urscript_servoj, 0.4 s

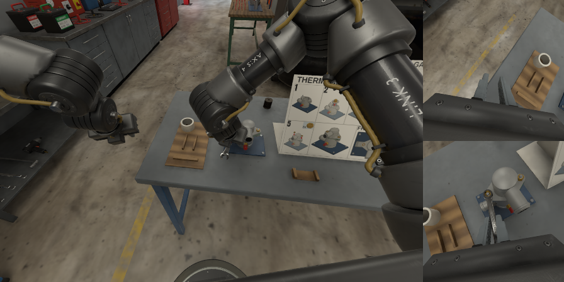R joints 117 -2 -128 114 -71 -12 52, 538 -135 977, 49 -29 -82, -50 -87 0, 12. L joints 124 23 -125 127 -66 -18 18, 539 216 1039, 54 9 -84, 16 -99 0, 23. Torso joints 736. Base. Head -7 48. Camera 128 -10 1430, 66 -8 -74, -12 -99 0
servoj([2.0402, -0.0420, -2.2420, 1.9950, -1.2437, -0.2018, 0.9034]) # right
rq_move(226) # right
servoj([2.1668, 0.4051, -2.1795, 2.2206, -1.1516, -0.3134, 0.3187]) # left
rq_move(203) # left
set_torso([0.736])
set_base([0.000, 0.000, 0.0000])
set_head([-0.1234, 0.8376])

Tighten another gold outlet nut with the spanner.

servoj([2.0171, -0.1272, -2.2373, 1.8269, -1.3061, -0.0388, 1.0224]) # right
rq_move(254) # right
servoj([2.1653, 0.4059, -2.1804, 2.2222, -1.1511, -0.3165, 0.3194]) # left
set_torso([0.737])
set_base([0.000, 0.000, 0.0002])
set_head([-0.1244, 0.8348])
